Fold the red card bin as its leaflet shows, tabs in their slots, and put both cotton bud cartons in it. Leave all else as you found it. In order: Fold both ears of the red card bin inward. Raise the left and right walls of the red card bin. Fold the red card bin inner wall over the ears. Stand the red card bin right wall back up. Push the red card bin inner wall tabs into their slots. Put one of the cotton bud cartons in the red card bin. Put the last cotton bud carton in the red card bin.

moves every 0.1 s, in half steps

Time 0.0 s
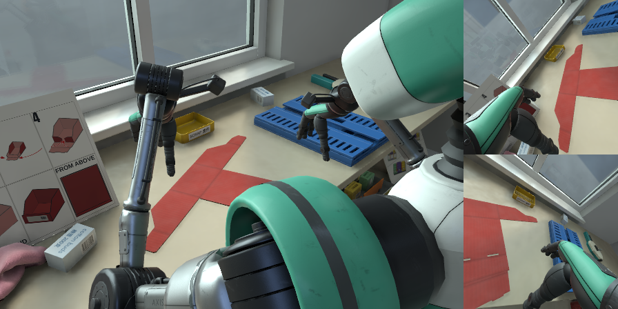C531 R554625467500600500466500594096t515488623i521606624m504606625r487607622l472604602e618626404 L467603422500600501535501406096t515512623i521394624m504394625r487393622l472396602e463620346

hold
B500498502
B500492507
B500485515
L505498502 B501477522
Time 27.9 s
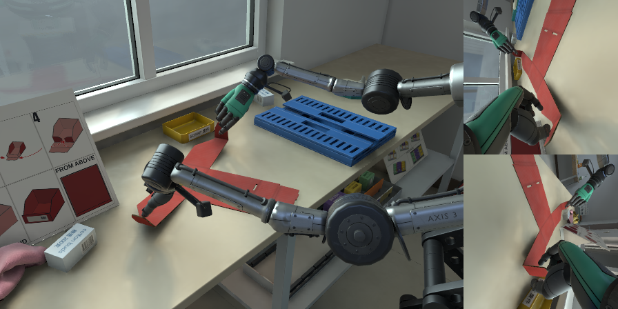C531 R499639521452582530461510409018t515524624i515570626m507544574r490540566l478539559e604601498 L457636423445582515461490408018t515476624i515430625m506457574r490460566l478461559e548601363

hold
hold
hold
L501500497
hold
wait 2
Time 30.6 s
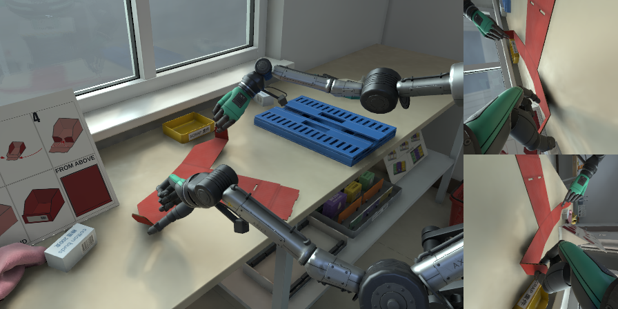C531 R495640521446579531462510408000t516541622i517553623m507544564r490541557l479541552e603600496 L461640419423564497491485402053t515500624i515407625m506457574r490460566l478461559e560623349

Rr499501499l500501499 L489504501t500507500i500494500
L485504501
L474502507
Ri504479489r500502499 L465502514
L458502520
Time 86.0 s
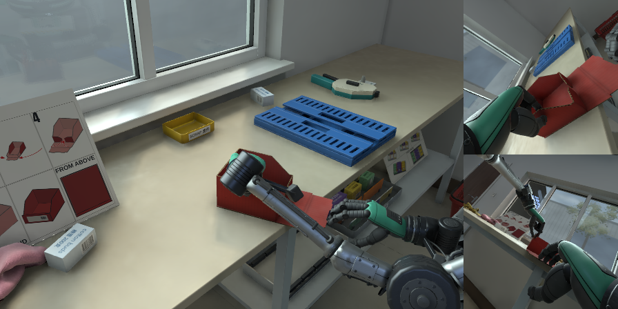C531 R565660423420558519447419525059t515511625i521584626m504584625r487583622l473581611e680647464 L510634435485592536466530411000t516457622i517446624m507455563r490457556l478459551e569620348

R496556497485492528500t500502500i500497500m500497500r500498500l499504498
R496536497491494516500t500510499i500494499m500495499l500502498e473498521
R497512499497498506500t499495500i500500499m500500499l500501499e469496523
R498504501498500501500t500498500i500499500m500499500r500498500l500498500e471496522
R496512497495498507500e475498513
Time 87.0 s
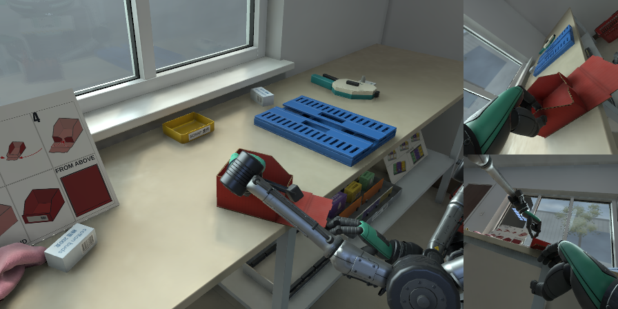C531 R559669422409540512465412531042t515520624i521576625m504577625r488577622l472579609e667646468 L510634435485592536466530411000t516457622i517446624m507455563r490457556l478459551e569620348

R472494508501506502500t500497500i501500500m500498500
hold
Rt500495501i500502500
hold
R498498501
R498488501m500501500
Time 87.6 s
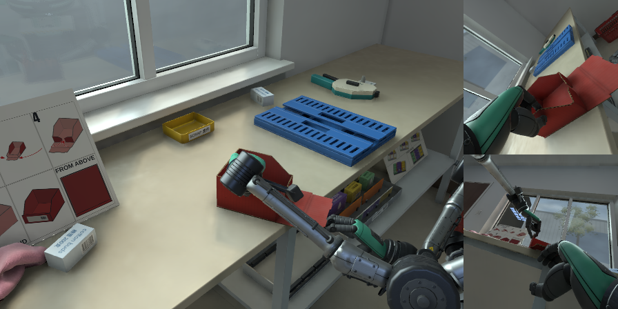C531 R556668423409539514466411532044t515517625i521576625m504576625r488577622l472579609e665647467 L510634435485592536466530411000t516457622i517446624m507455563r490457556l478459551e569620348

R498474501
R498466501
R498462501
R496460502500504500500
R494460501500506500500 Lt510481491i505525486
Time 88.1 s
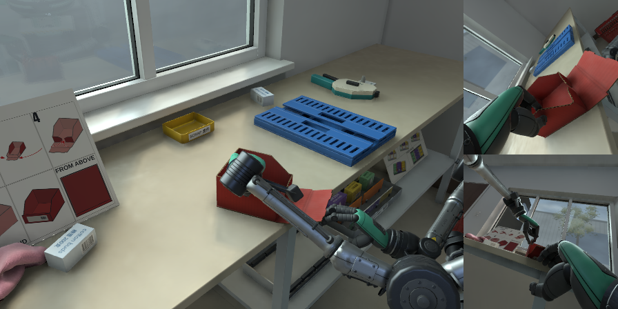C531 R556659423409540515466411532044t515517625i521576625m504576625r488577622l472579609e667646468 L510634435485592536466530411000t516457622i517446624m507455563r490457556l478459551e569620348

R489460501
R488462504500504500500m500502501
R483464507502506499500
R480466509504506498500
R476466510504504498500
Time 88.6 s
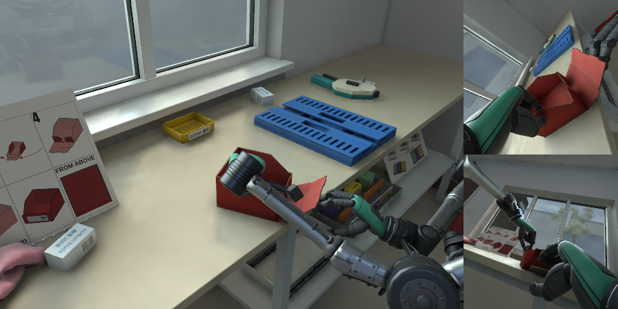C531 R552650425410540520467411533044t515517625i521576625m504575626r488577622l472579609e665647466 L510634435485592536466530411000t516457622i517446623m507455563r490457556l478459551e569620348

R473468510501504497500m500503500
R472472511500504496500
R471474513500504491500
R469476514498504488500m501503500
R466480516499504485500
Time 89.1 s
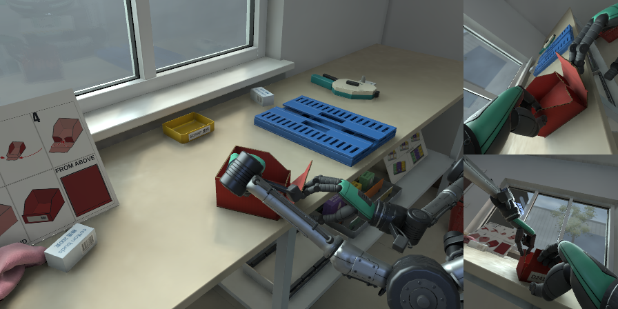C531 R545642428414546523463414534044t515517625i521576625m504576625r488577622l472579609e661647464 L510634435485592536466530411000t516458622i517446623m507455563r490457556l478459551e569620348

R465484519500504482500e475498491
R463484520496504480500
R463488520495502478500
R463496520496500480500
R466500521496498480500
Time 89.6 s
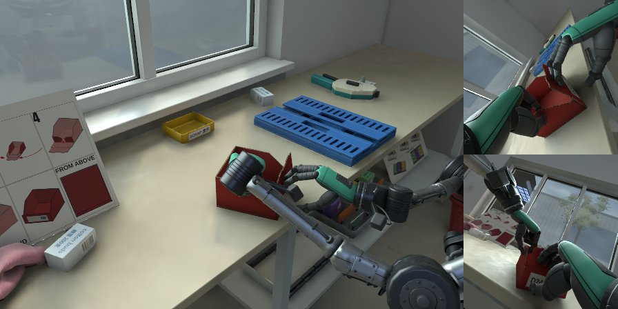C531 R536639433424561523449423538044t515517625i521575625m505577625r488577622l472579609e654646460 L510634435485592536466530411000t516457622i517446623m507455563r490457556l478459551e569620348

R467504522496496480500m499501501
R469510523497496477500i500503501e467488515
R473514521495496473500e459482529
R478520518492496468500i500504501e456478532
R483524516491496466500i500501500e459478529
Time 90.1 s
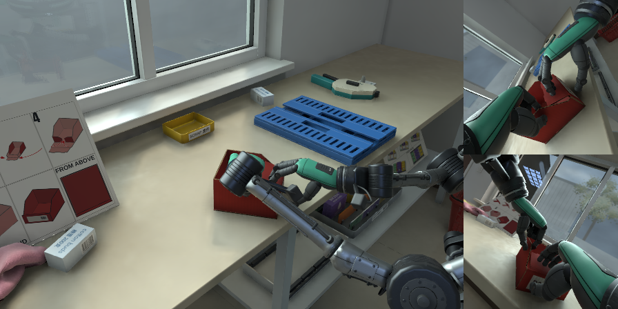C531 R530640437436575518435435539043t515517625i521577626m504574624r488577622l472579609e646643465 L510634435485592536466530411000t517458622i517446624m507455563r490457556l478459551e569620348

R490520512494498476500i500499500m500504503e474486519
Rm500502502e489494508
Rm500500501 L504510500
Rm500498500
Rm500497500
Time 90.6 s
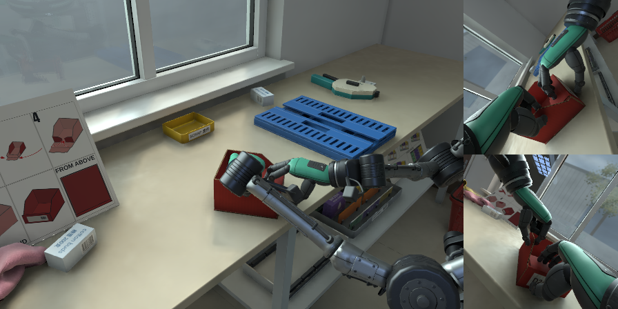C531 R529643439446583515427445540046t515517625i521576626m504580627r488577622l472579609e642641467 L510634435485592536466530411000t517458622i517446623m507455563r490457556l478459551e569620348

R499508503500498496500t500502500i500498500m500497499l500498500 Lt508481491
R497508511497490490500t500501500i500499500m500495499r500499500l500499500e494490528
R495506521495482482500i500499500m500497499l500498500e488478554
R496508527493480479500t500501500m500495500r500498500l501500500e486474555
R496508527494480476500i500498500m500498500r500498500l500499500
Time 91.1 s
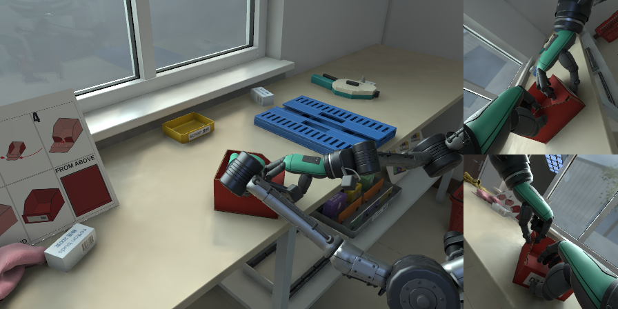C531 R529643441452587509419452534044t515518625i521575626m504578626r488576622l472577609e640637476 L510634435485592536466530411000t517458622i517446623m507455563r490457556l478459551e569620348

R494506523493482474500t500505499i500496499m500498499r500494500l500495500
R494506519492486472500t500508499i500495499m500498499
R495508516494492472500t500501500i500501500m500497500r500501500l500501500
R494508514493494470500t500498500i500502500r500500499l500503500
R494508514492496468500r500501500 Lt507482492
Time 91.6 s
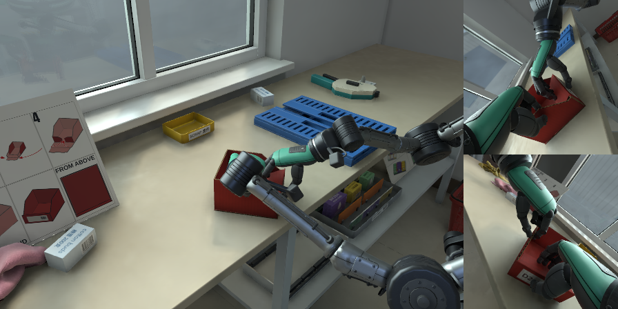C531 R528644446476597497406478524039t515521624i521573625m505576625r488573622l472575609e634631480 L510634435485592536466530411000t517458622i517446623m507455563r490457556l478459551e569620348

R495508512492498468500t499500500m499500500r500499500l500499500e460468505
R493506508494498467500m499499500e455458513
R494508506493498465500t500505500i500498500m499498500r500496500l500496500e453452509
R493510504492498464500t501507499i500497500e455458497
R493512504492498464500r500499500
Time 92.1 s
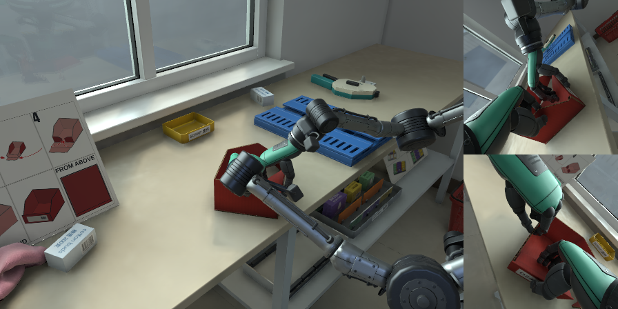C531 R528646447507599490403509523037t515521624i521572625m504574625r488571621l472572609e622621481 L510634435485592536466530411000t517458622i517446623m507455563r490457556l478459551e569620348

R495514503492498472500r500499500
R496516502495500482500t500508499i500498500m500498500l500498500
R500520500499500494500t500510499i500497500
R502518499501500502500t500511498i500497499m500497499l500498500
R501514502500500504500t500512497i500496499m500497499r500500501l500498500
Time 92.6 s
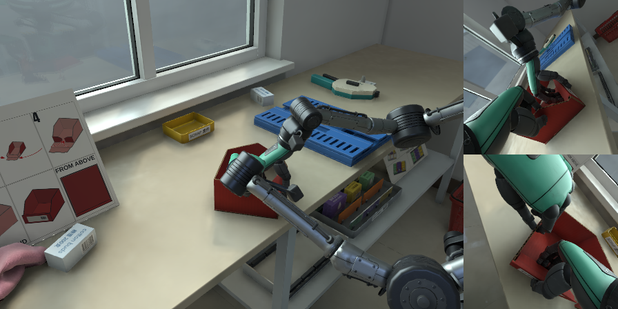C531 R528649447521597487405523521032t515524624i521569625m504572625r488570621l472570609e618618478 L510634435485592536466530411000t517458622i517446623m507455563r490457556l478459551e569620348

Rt500513497i500496499r500499500
Rt500514497i500495500m500498500
R498508501t501515497r500498499
Rt501516496i500495499m500498500
Rt501516496i500495499
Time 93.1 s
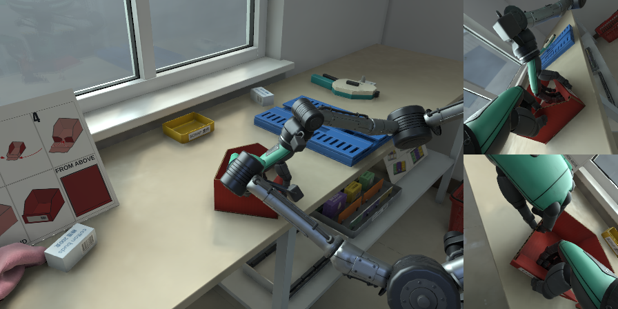C531 R528649447520597487405522521028t515525624i521567625m504569624r488568621l472569609e619619479 L510634435485592536466530411000t517458622i517446623m507455563r490457556l478459551e569620348

hold
Rt500512497i500497499 Lt506482492i506526485
R498500501504502512500t500505499i500499500
R502488499507504526500t500499500i500501500m500501500
R506476499507502530500t500499500m500501500r500501500l500501500
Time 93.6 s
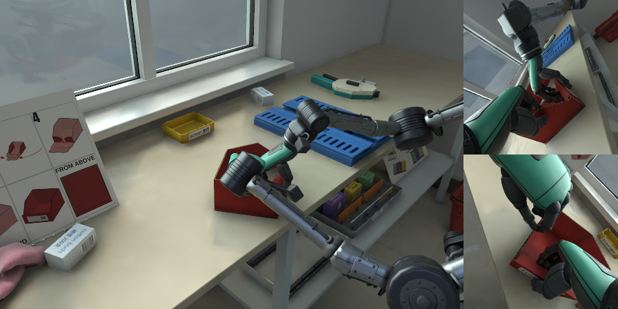C531 R528648447511599489404514523030t515524624i521569625m504570624r488568621l472569609e621621480 L510635435485592536466530411000t517458622i517446623m507455563r490457556l478459551e569620348

R510470497505502527500t500501500i500499500
R512468498502502521500t500501500i500499500r500501500
R515466499502502517500t501500500i500501500m500500499r500502500l500502500
R520464503502502512500t500493500i500508500m500506500r500509500l500510500
R525462505502500508500t500498500i500503500m500502500r500503500l500506500
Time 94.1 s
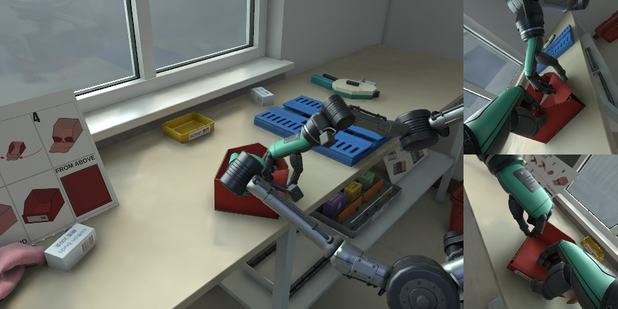C531 R531639447492599493403494524036t516521624i521571625m504573624r488572621l472573609e628624485 L510634435485592536466530411000t517458622i517446623m507455563r490457556l478459551e569620348

R522464507503500505500t500494500i500506500m500508501r500507500l500508500
R512466505504498503500t500498500i500502500m500505501r500501500l500502500
R502466508505492502500t500495500i500506500m501509501r500505501l501505500
R497466511508484502500t500499500i500502500m501504500r500502501l501501500
R492470515510476502500t500497500i500503500m500501500r500503500l500503500
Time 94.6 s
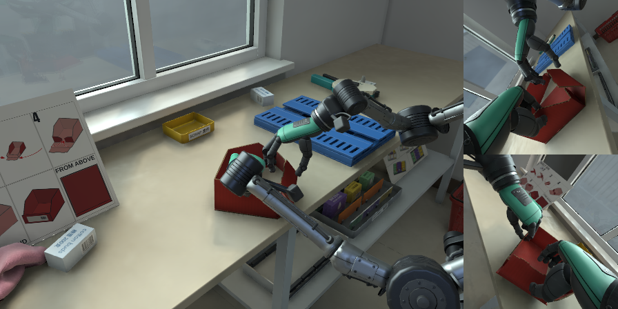C531 R534630449488599497402489518050t515516624i521578625m504583625r488578622l473581610e628622488 L510634435485592536466530411000t517458622i517446623m507455563r490457556l478459551e569620348

R490470519510470502500i500502500m500498500r500502500e496472527
R490474524510466502500t500498500
R488478524510464502500
R488484524510464502500m500499500
R490486524510466502500 Lt505482492
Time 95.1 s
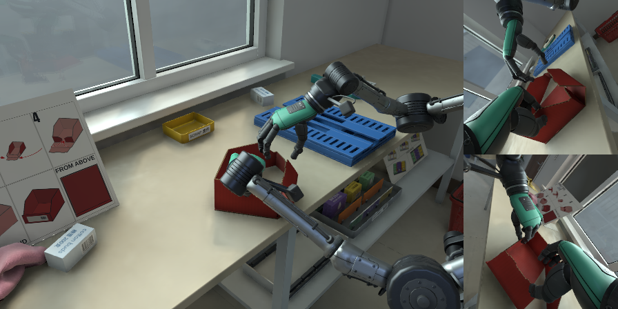C531 R531623455487599503402488486051t515514624i521580625m504581625r488580622l472582610e628615495 L510634435485592536466530411000t517458622i517446623m507455563r490457556l478459551e569620348

R492490523508468502500
R491494521509470504500
R492494520509472504500
R493494522509472504500
R493494522509472504500
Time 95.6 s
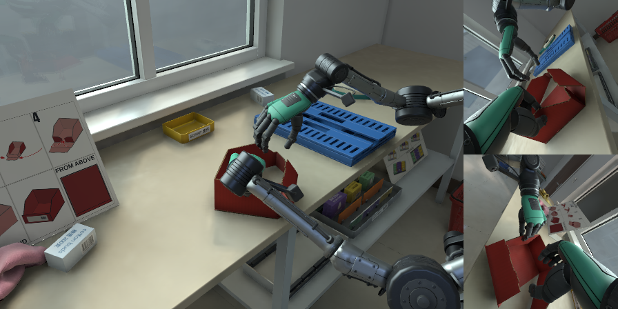C531 R529621461482598508410487458051t515514624i521580625m504580625r488580622l472582610e628612498 L510635435485592536466530411000t516458622i517446623m507455563r490457556l478459551e569620348

R492496523508472502500
R492496523508472502500
R493496524509472504500
R494496523509470504500
R494498523509470504500
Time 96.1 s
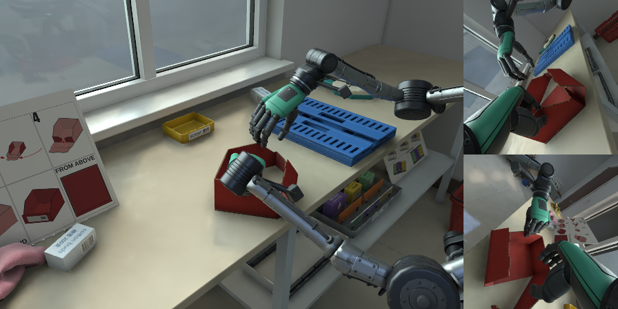C531 R527620468477597510425489435051t515514624i521580625m504580625r488580622l472582610e628608501 L510635435485592536466530411000t516458622i517446623m507455563r490457556l478459551e569620348

R492498523509472504500
R492496523508472502500
R494496523506472503500
R494498523507470505500
R493500526509470504500
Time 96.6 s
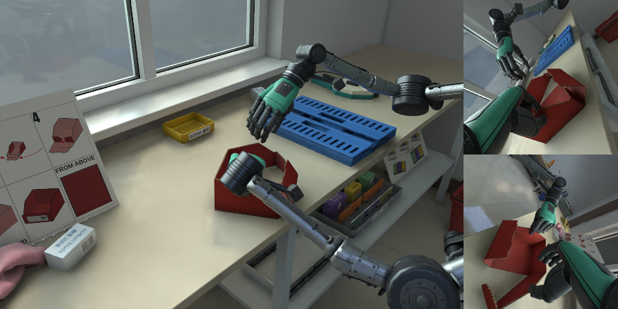C531 R525619474470595510446492416051t515514624i521580625m504580625r488580622l472582610e626605501 L510635435485592536466530411000t516458622i517446623m507455563r490457556l478459551e569620348

R493500526509472504500
R493500526507472505500
R495500525507472505500
R495498516506480503500 Lt504482492
R497500506
